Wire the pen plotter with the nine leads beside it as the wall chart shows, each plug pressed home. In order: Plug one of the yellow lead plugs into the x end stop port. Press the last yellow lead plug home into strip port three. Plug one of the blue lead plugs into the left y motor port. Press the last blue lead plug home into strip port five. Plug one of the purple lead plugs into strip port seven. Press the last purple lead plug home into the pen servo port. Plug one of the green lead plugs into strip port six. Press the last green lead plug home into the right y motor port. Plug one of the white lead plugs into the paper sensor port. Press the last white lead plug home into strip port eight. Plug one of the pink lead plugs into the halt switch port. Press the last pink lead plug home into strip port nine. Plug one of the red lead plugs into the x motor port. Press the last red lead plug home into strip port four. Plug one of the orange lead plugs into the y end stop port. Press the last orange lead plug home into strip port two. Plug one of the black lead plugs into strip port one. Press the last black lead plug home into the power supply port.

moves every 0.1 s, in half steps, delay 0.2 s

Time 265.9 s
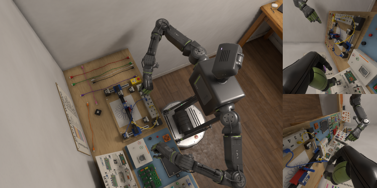C568 R511803373445574462556500417009t515530624i515564626m507543575r490540566l479539559e546768484 L530797276437574477534500406012t515472625i515434626m507457574r490460566l479461560e633781244

B520490571
B519490565
B516491556
B513493544
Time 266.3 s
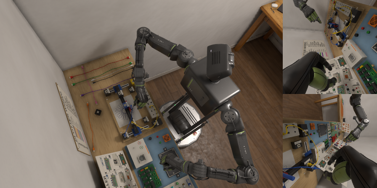C568 R505804349454574451573500431009t515530624i515564626m507543575r490540566l479539559e515768465 L544797259444574464554500416012t515472625i515434626m507457574r490460566l479461560e652781249

B509495531
B505498516
hold
hold
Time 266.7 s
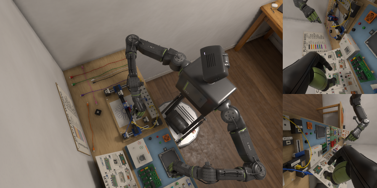C568 R503804336460574446580500440009t515530624i515564626m506543575r490540566l479539559e498768450 L553797251448574458563500423012t515472625i515434626m507457574r490460566l479461560e663780255

hold
hold
hold
R492496504502508498500
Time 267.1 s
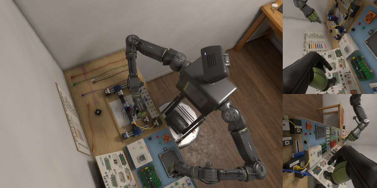C568 R504803336460574446580500440009t515530624i515564626m506543575r490540566l479539559e497768449 L554797251448574457564500423012t515472625i515434626m507457574r490460566l479461560e663781255

R486492510506518496500
R482490514508526494500
R476490514508530492500
R470488516508536490500
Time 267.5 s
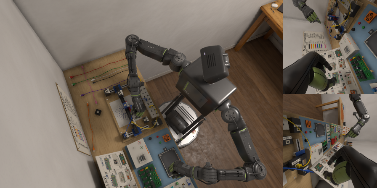C568 R501803337457576452575500434009t515530624i515564626m506543575r490540566l479539559e497767449 L553797251448574457563500423012t515472625i515434626m507457574r490460566l479461560e663781255

R464488519510542488500
R460486523510548484500
R456486525508552482500
R452486525508552482500
